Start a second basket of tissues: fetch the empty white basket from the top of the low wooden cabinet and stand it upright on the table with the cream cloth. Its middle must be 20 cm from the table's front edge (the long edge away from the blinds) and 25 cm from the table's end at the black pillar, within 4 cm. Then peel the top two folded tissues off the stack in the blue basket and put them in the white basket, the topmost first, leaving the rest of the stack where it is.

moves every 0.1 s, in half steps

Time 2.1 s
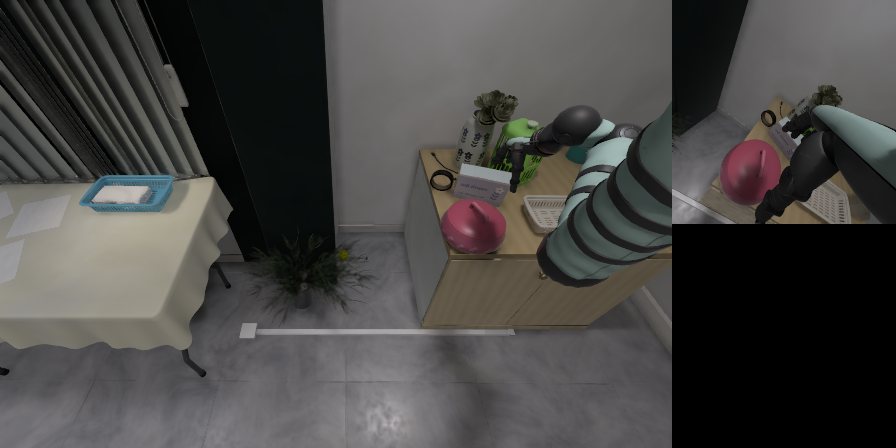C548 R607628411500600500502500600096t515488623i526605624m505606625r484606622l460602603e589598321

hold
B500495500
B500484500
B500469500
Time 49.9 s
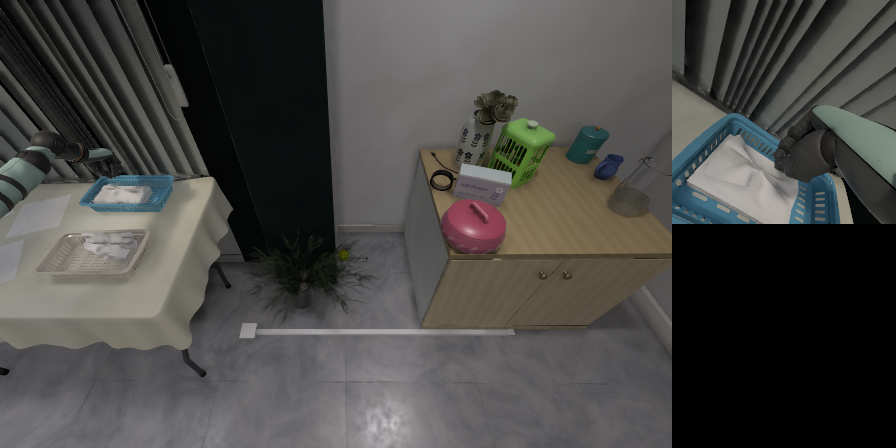C548 R285664470501600502507498600000t515543624i521554625m505551625r489551621l471552610e280616359

R501516503t500480501i502519502m500519501r498517501l496519501
R501520503t500477500i502520500m500520500r498520501l496521500
R501520503t500481500i501515499m500513499r499513499
R499520504t500491499m500509499r499509499l498507499
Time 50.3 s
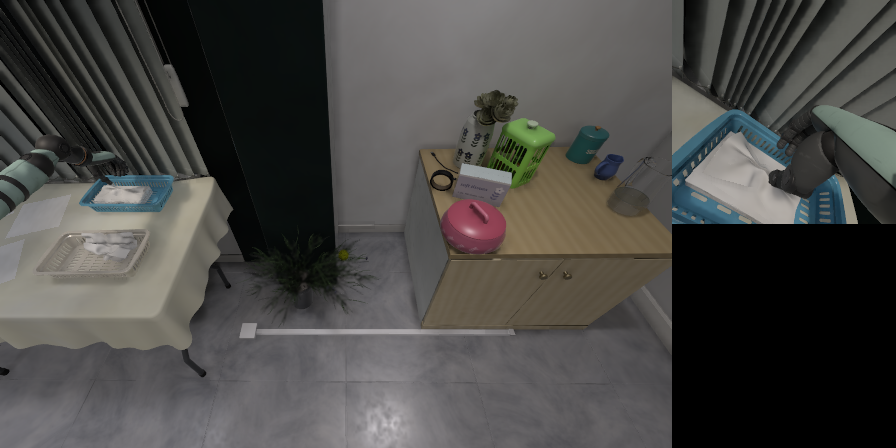C548 R285667470501600502507498600035t515521624i523573626m505571625r487571622l466574610e280616360

R499520504501500503500t500496500r500505499
R499520502t500499500
R502522501
R499522502
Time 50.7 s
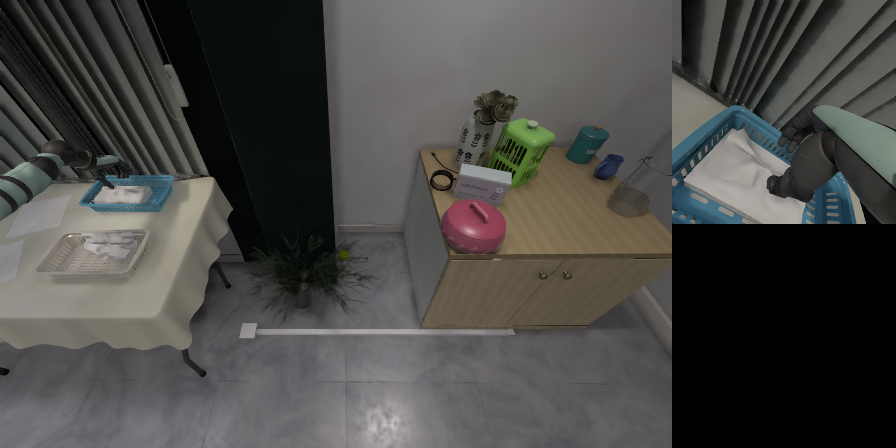C548 R285672471499600502507498600043t515518624i523576625m505576625r487576621l466576610e281614360

R499520504
R499520502
R499520502
R500522500
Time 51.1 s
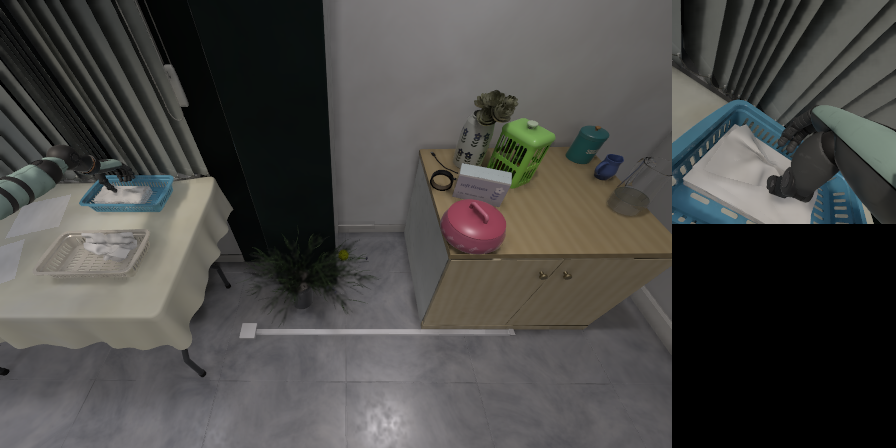C548 R285677472499600502507498600043t515518624i523576625m505576625r487576621l466576610e281613362

R500520500
R500518500
R500514500
R500510500
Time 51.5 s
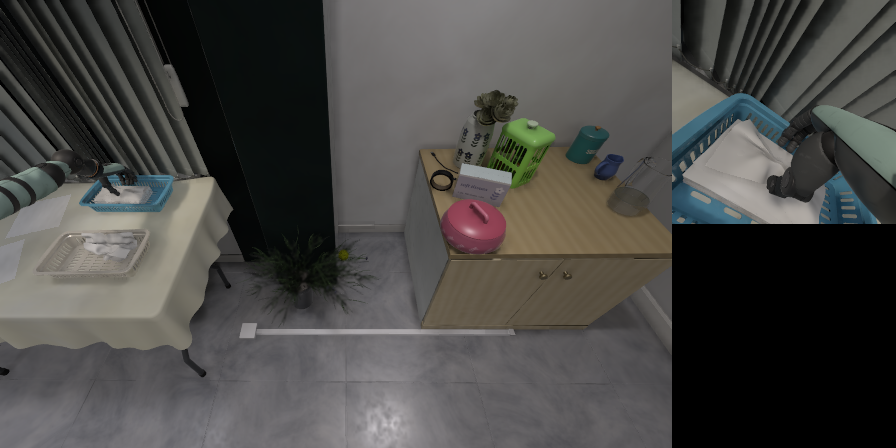C548 R285681472499600502507498600043t515518624i523576625m505576625r487576621l466576610e281612363

R500508500
hold
hold
Rt500502500i500499500m500499500
Rt500505500i500495500m500496500r500496500l501497500
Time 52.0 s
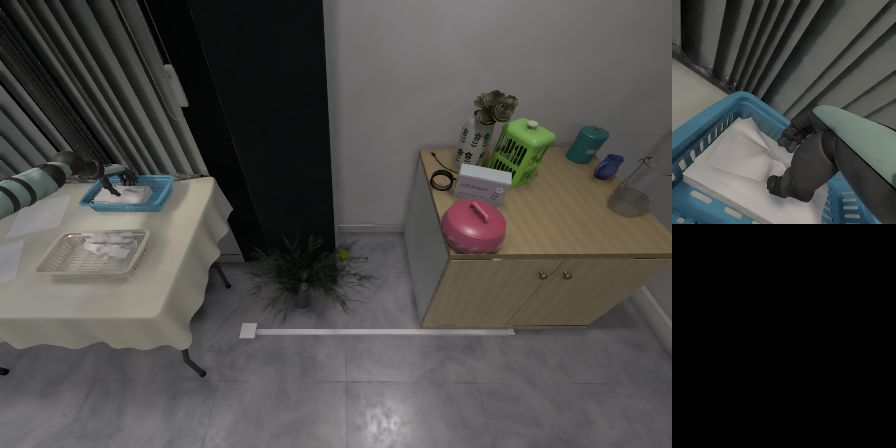C548 R285682472500600502507498600043t515518624i523576625m505575625r487576621l466576610e281611363

Rt500505500m500495500
Rt500502500i500499500m500499500r500495500l501496500
Rt501509498i500496499m500498499r501494500l501494500
Rt500501500i500499500m500499500r500499500l500499500
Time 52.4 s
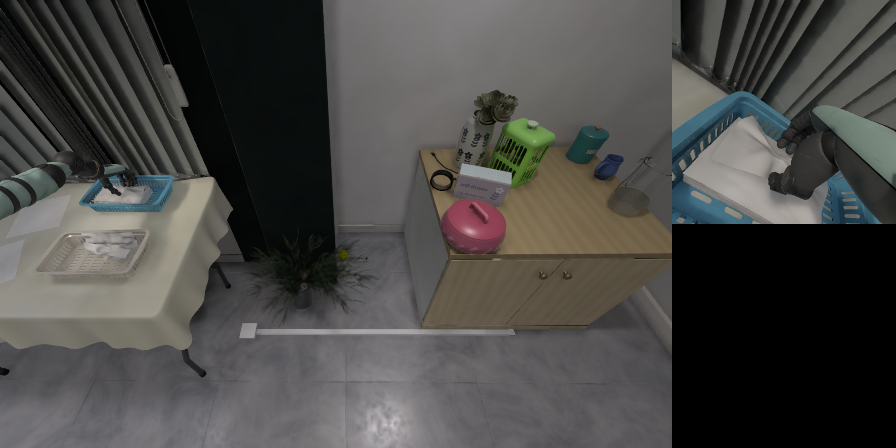C548 R285682472500600502507498600034t515523624i523572625m505572625r487570621l467571610e281611363

Rt500504500i500497500r500498500l501497500
Rt500497501i500501501m500501501r500502500l500501500
Rt500501500i500499500m500499500r500499500l500499500
Rt501511497i500494498m500496499r500496500l501497500
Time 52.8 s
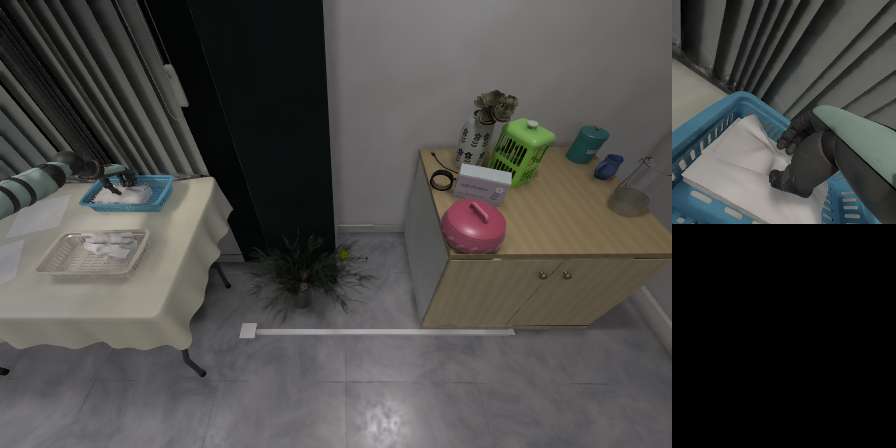C548 R285682472500600502507498600030t515526624i523570625m505571625r487569621l467570610e281611363

Rt500501500i500497500m500498500r500498500l501497500
Rt500501501i500497501m500496501r500498500
Rt500504500i500498500m500499500r500497500l501497500
Rt501518495i499491497m500495498r500496500l501496500
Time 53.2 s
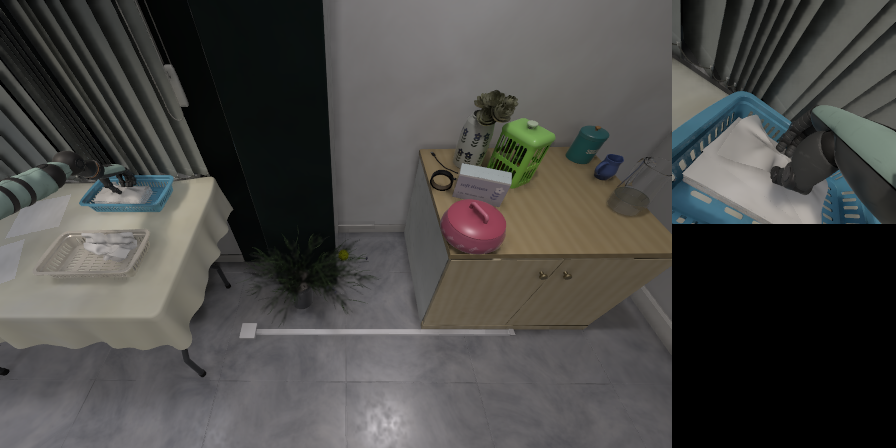C548 R285682472500600502507498600019t516532624i522565625m505567625r488565621l468566610e281611363

Rt502524492i499487496m500493498r500495500l501495500
Rt503524490i499487496m500492498
R500498500i499490497m500493498r500497500l501497500
R500492500t502515493i499488496m500494499r500497500l501497500
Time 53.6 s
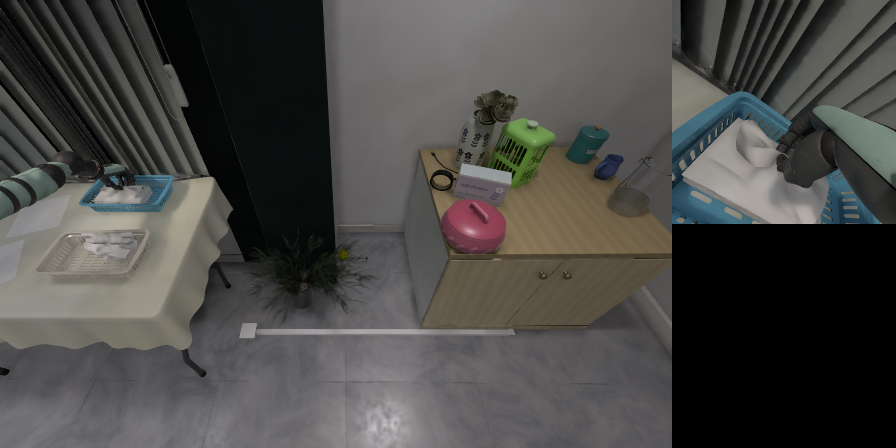C548 R285681472500600502507498600000t516547619i522559624m505559623r488561621l469561610e281612363

R500484500t502515493m500495499r500497500
R500476500t503516492i499486495r500497500l501497500
R500468500t503516492i499485495m500495498r500497500
R500458500t503517492m500494498r500497500l500498500
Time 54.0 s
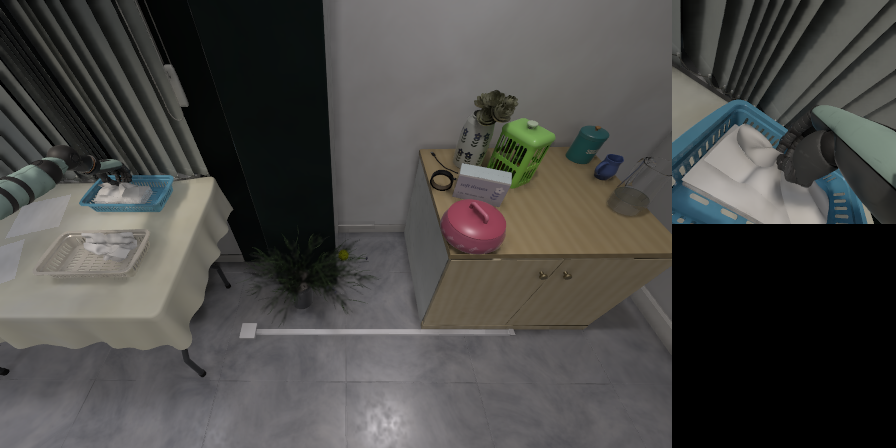C548 R285675472500600502507498600000t516547620i522559625m505558624r488557621l470558610e281613362

R500448500i499484494l500498499
R500448500t503518491m500494498r500498500
R500452500i499483494m500493498l500498500
R500470500
